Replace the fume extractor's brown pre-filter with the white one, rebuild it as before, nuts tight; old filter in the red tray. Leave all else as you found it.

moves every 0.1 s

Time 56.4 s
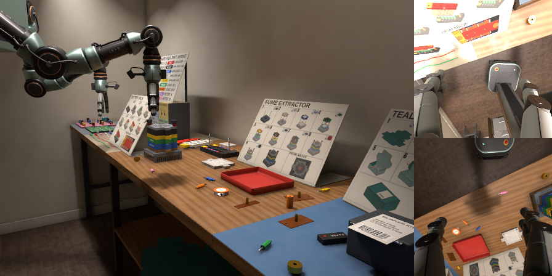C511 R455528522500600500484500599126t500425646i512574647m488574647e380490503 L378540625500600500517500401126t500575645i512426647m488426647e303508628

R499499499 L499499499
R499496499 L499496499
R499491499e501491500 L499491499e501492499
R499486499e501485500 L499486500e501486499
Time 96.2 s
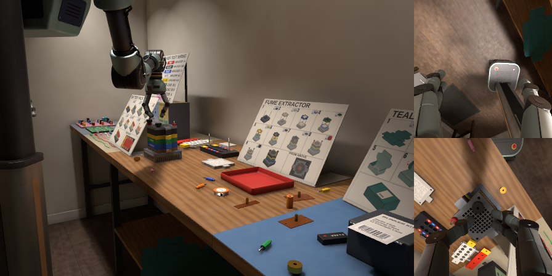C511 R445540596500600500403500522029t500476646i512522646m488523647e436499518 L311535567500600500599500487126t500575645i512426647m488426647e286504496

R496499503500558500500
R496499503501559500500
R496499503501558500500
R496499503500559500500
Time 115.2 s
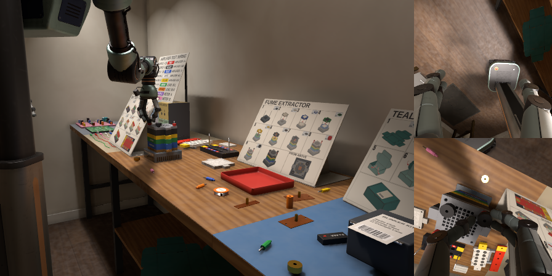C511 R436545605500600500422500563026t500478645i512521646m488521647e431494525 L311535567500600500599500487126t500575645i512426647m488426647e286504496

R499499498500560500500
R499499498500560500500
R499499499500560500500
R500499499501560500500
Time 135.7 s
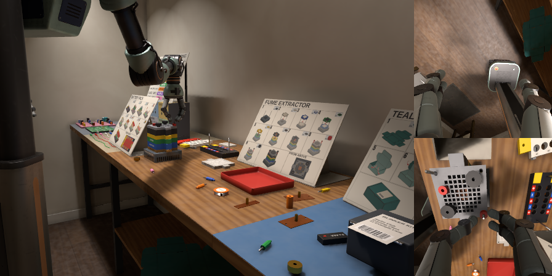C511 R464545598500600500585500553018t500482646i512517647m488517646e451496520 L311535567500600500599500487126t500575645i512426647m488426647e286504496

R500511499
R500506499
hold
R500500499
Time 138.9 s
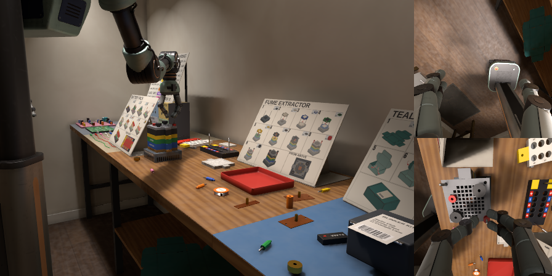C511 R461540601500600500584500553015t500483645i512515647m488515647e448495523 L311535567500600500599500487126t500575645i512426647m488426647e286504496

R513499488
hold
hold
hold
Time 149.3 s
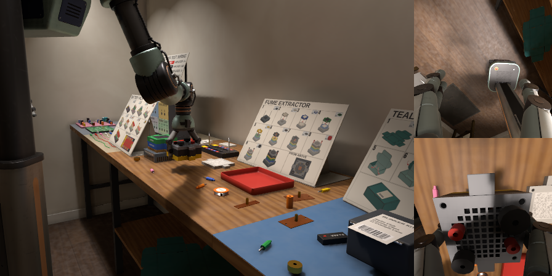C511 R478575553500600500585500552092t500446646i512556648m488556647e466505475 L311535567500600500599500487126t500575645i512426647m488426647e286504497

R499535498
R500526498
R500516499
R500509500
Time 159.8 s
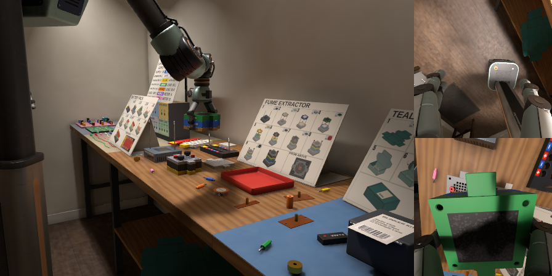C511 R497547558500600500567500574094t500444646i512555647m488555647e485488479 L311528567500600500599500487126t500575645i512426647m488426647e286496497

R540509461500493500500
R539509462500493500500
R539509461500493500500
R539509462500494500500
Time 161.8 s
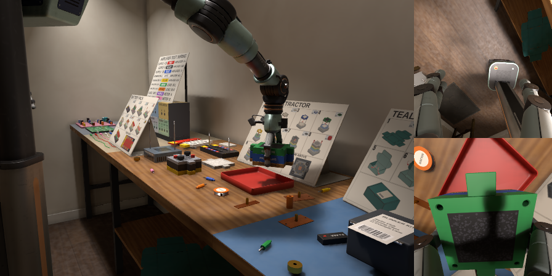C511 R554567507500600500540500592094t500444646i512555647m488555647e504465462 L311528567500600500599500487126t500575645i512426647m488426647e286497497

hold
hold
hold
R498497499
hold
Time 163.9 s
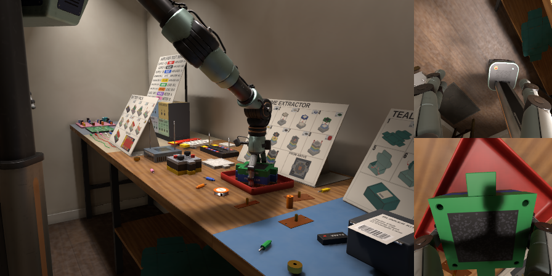C511 R542585513500600500540500592103t500439646i512560647m488560647e493480471 L311528567500600500599500487126t500575645i512426647m488426647e286497497

Ri500503500m500503500
Rt500498500
hold
R499497499
R499491498
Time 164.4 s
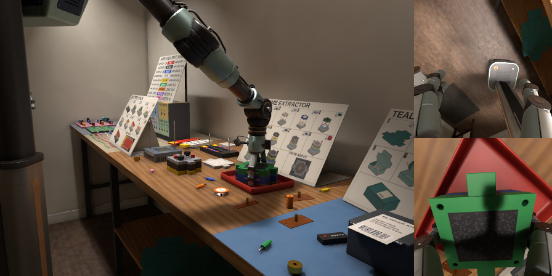C511 R542585513500600501540499592108t500436646i512562647m488562647e493480471 L311528567500600500599500487126t500575645i512426647m488426647e286497497

R499485497
R499487498
hold
hold
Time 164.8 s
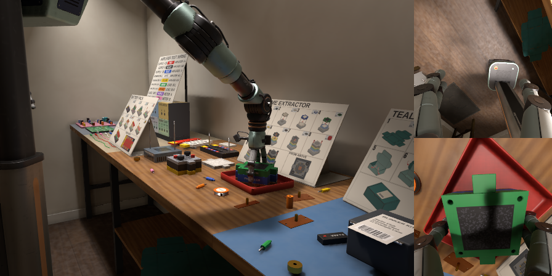C511 R542581512500600501540499592108t500436646i512562647m488562647e495477466 L311528567500600500599500487126t500575645i512426647m488426647e286497497

R499499500t500506500i500496500m500496500
Ri500490500m500490500
Ri500496500m500496500
Ri500495500m500496500
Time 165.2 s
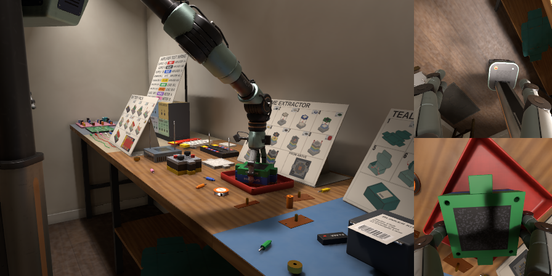C511 R542581513500600501540500592098t500441645i512556647m488556647e495477466 L311528567500600500599500487126t500575645i512426647m488426647e286497497

Rm500498500
Rt500511502i500490501m500490501
Rt500521501i500484501m500484501
Rt500523501i500482501m500482501
R499497499t500525500i500481500m500481500
R500488499i500481500m500481500
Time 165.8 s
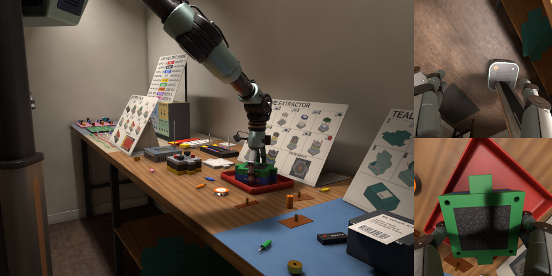C511 R542581513500600500540500592094t500443646i512554647m488554647e495477466 L311528567500600500599500487126t500575645i512426647m488426647e286497497

R499479500t500525499
R497472504500501500500
R493471511500504500500
R487478523500508500500
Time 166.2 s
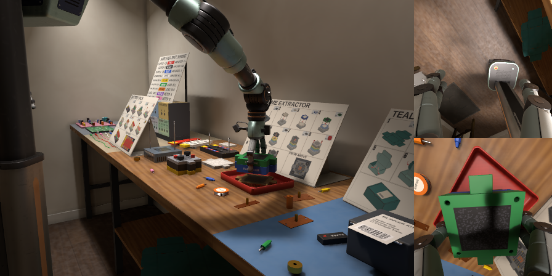C511 R541572515500600500542500591094t500443646i512554647m488554647e500470461 L311528567500600500599500487126t500575645i512426647m488426647e286497497

R482487534500511500500
R479492543500513500500
R477492547500514500500
R475492549500516500500
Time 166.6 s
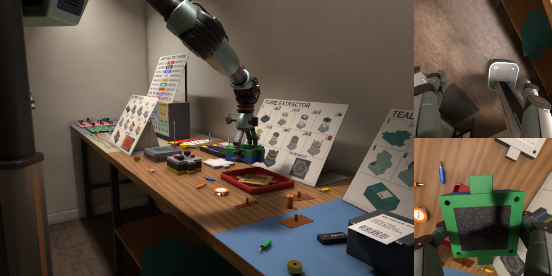C511 R533568531500600500558500582094t500443646i512554647m488554647e497476468 L311528567500600500599500487126t500575645i512426647m488426647e286497497

R475492547500516500500
R476492547501515500500
R477493546501515500500
R478493544500514500500
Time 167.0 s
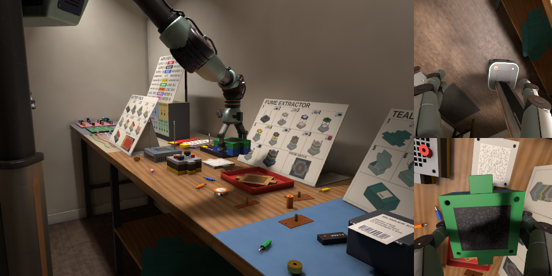C511 R524566549500600500573500569094t500443646i512554647m488554647e489484483 L311528567500600500599500487126t500575645i512426647m488426647e286497497

R479493542500513500500
R483494532500510500500
R487495523501508500500
R493496511
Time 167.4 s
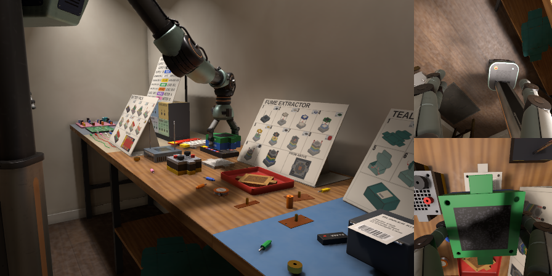C511 R516564566500600500584500554094t500443646i512554647m488554647e482486496 L311528567500600500599500487126t500575645i512426647m488426647e286497497

hold
hold
R500499499500500500500
hold
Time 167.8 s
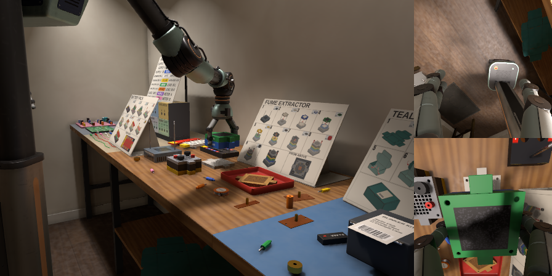C511 R515563567500600501585500553094t500443646i512554647m488554647e482486496 L311528567500600500599500487126t500575645i512426647m488426647e286496496

hold
R499498499
hold
R499500498 L499502498
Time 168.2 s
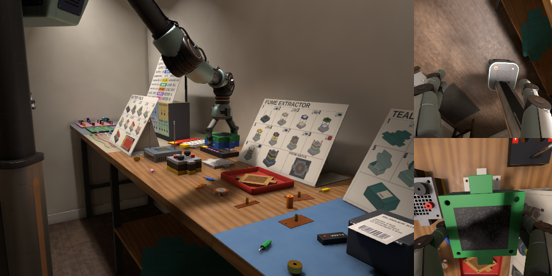C511 R515563567500600501585500553094t500443646i512554647m488554647e482486497 L311528567500600500599500487126t500575645i512426647m488426647e286496497

R499507498e499508501 L499508498e501509501
R499514499e500516501 L499515499e501517501
R499517500e500520501 L500518500e501521502
R500512500e500516501 L500513500e501516502
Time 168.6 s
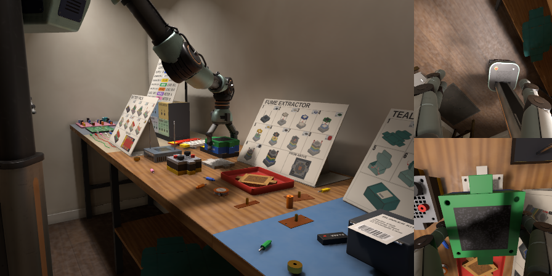C511 R515569567500600501585500553094t500443646i512554647m488554647e482492497 L311533567500600500599500487126t500575645i512426647m488426647e286502496

R500505499 L499506499
hold
hold
hold
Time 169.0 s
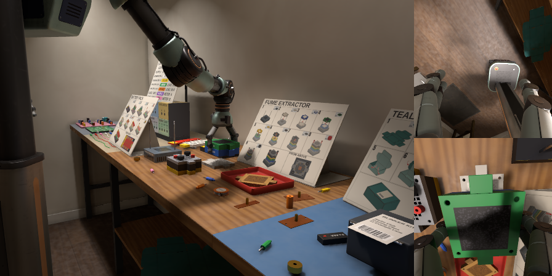C511 R515571567500600501585500553094t500443646i512554647m488554647e482493496 L311535567500600500599500487126t500575645i512426647m488426647e286504496

hold
R496502506
R493507512499500500500
R491512516
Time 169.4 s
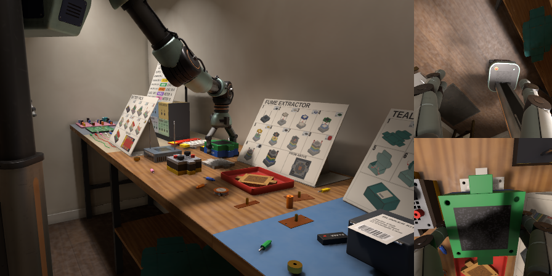C511 R514572569500600500585500553094t500443646i512554647m488554647e480493500 L311535567500600500599500487126t500575645i512426647m488426647e286504496

R491515515
R494516509
R497515503
R499512499
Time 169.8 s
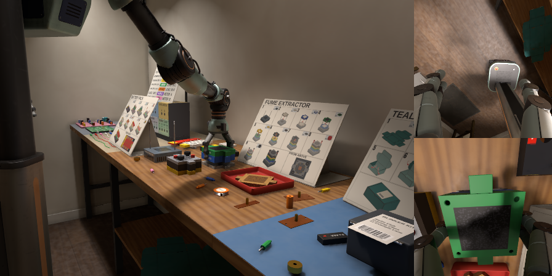C511 R512580574500600499585501553094t500443646i512554647m488554647e476492509 L311535567500600500599500487126t500575645i512426647m488426647e286504496

R500509499t500518500i500485500m500485500
R499505499t500506500i500495500m500495500
Rt500499500i500501500m500501500
Rt500498500i500502500m500502500
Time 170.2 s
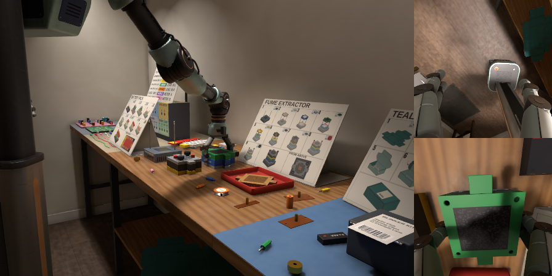C511 R512582574500600500585500553096t500442645i512555647m488555647e475491511 L311535567500600500599500487126t500575645i512426647m488426647e286504496

Rt500497500i500503500m500503500
Rt500497500i500504500m500504500
Rt500496500i500505500m500506500
Rm500504500
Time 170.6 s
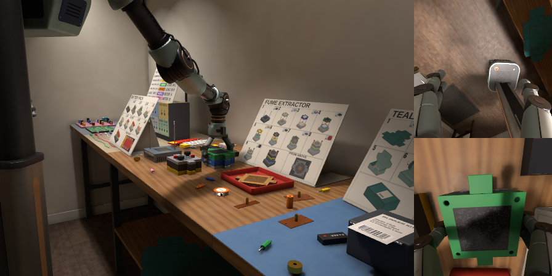C511 R512583574500600500585500553104t500438645i512559647m488559647e475491511 L311535567500600500599500487126t500575645i512426647m488426647e286504496

Rt500499500
hold
R500500499i500501500
R499507498
R497513498
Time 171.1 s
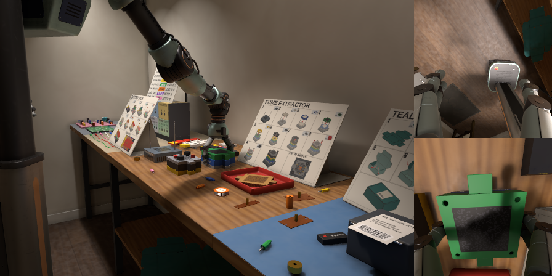C511 R512584574500600500585500553107t500437645i512562647m488561647e475491511 L311535567500600500599500487126t500575645i512426647m488426647e286504496

R497510498
hold
Rm500501500
Rt500506500i500492500m500492500
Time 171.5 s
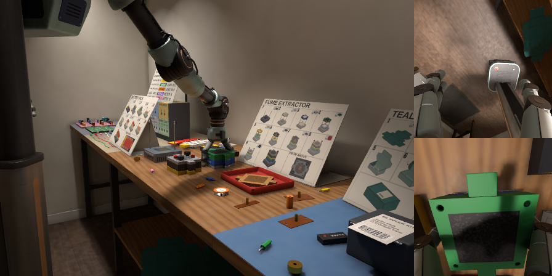C511 R511587573500600500585500553108t500437645i512562647m488562647e474490513 L311535567500600500599500487126t500575645i512426647m488426647e286504496

Ri500490500m500491500
Ri500496500m500496500
Ri500495500m500502500
R499499499500501500500t500506502i500495501m500495501
R499499499t500515502i500487501m500486501
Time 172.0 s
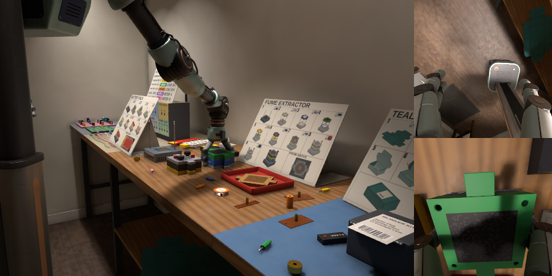C511 R511586573500600500585500553098t500441646i512556647m488557647e474491513 L311535567500600500599500487126t500575645i512426647m488426647e286504496

Rt500523501i500482501m500479501
Ri500482500m500481500
R499495499t500524500i500480500m500480500
R499486499
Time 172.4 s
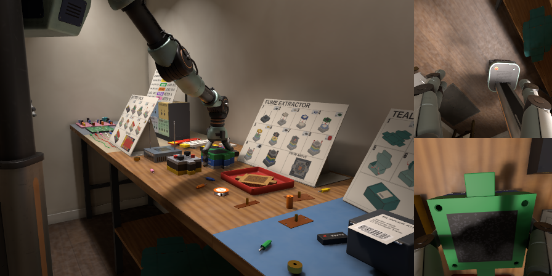C511 R511586573500600500585500552094t500443646i512555647m488554647e474491513 L311535567500600500599500487126t500575645i512426647m488426647e286504496

R500473499
R500460499
R497451500
R495447501
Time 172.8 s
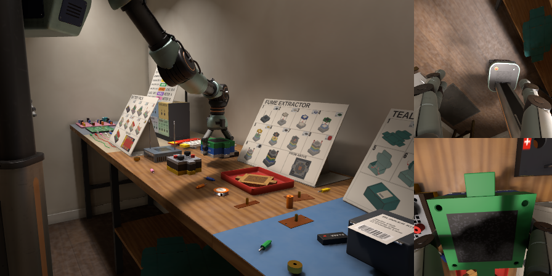C511 R511572573500600500585500552094t500443646i512555647m488555647e478494503 L311535567500600500599500487126t500575645i512426647m488426647e286504496

R489447504
R483450507
R476454510
R469458513
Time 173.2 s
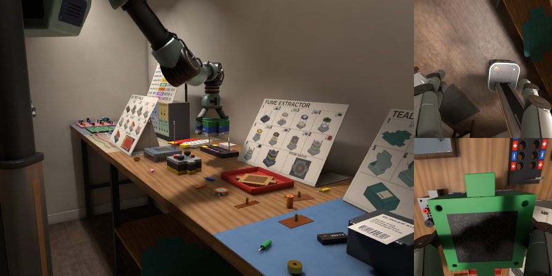C511 R504551576500600500585500552094t500443646i512555647m488555647e480494500 L311535567500600500599500487126t500575645i512426647m488426647e286504496

R462467515
R455474518
R453483518
R451489519
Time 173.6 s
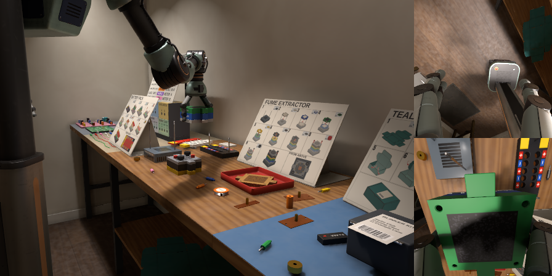C511 R489541582500600500585500552094t500443646i512555647m488555647e470496506 L311535567500600500599500487126t500575645i512426647m488426647e286504496

R449495520
R451498520
R453500518
R455500518
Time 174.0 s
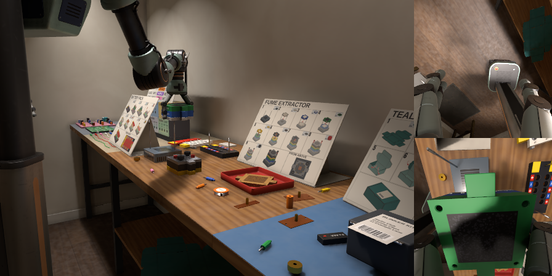C511 R469540591500600499585500552094t500443646i512555647m488555647e453499515 L311535567500600500599500487126t500575645i512426647m488426647e286504496

R462500515
R471499511
R482499506
hold
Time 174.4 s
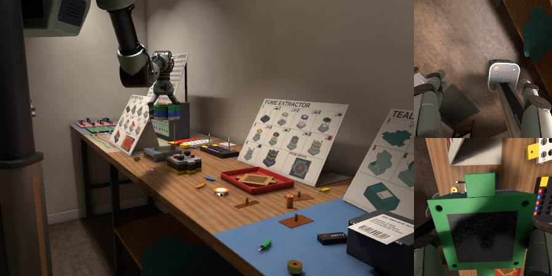C511 R453541597500600499585500552094t500443646i512555647m488555647e443498519 L311535567500600500599500487126t500575645i512426647m488426647e286504496

hold
hold
hold
hold
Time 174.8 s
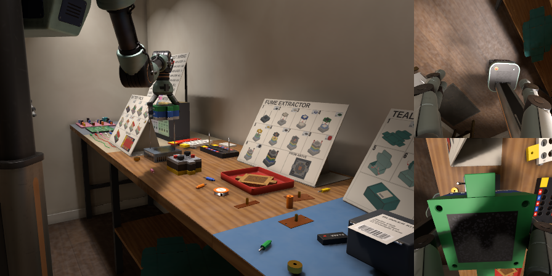C511 R453541597500600500585500552094t500443646i512555647m488555647e443498519 L311535567500600500599500487126t500575645i512426647m488426647e286504496

R501499498
hold
hold
hold
R496499507
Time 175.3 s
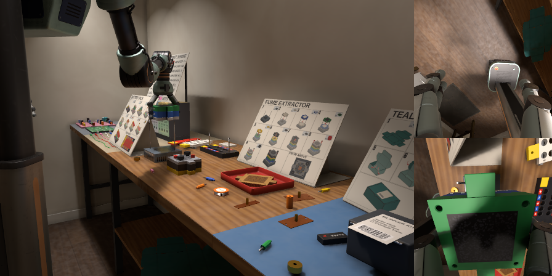C511 R453541597500600500585500552094t500443646i512555647m488555647e443498519 L311535567500600500599500487126t500575645i512426647m488426647e286504496

R491500514501499500500
R491500513
R495501506
R499502502
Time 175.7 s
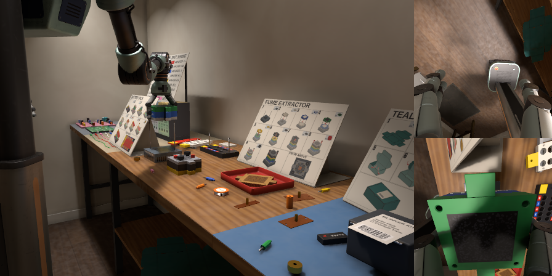C511 R450542602500600500585500553094t500443646i512555647m488555647e441495523 L311535567500600500599500487126t500575645i512426647m488426647e286504496

R500503499
R501505498
R500506498
hold
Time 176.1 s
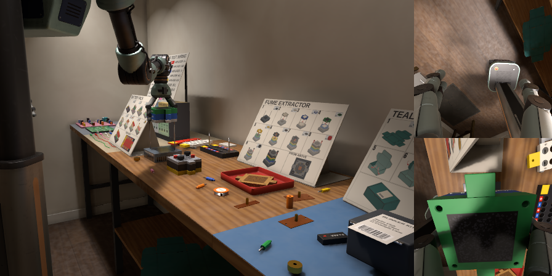C511 R450544602500600500585500553094t500443646i512555647m488555647e441495523 L311535567500600500599500487126t500575645i512426647m488426647e286504496

R500500499
hold
hold
R500510499
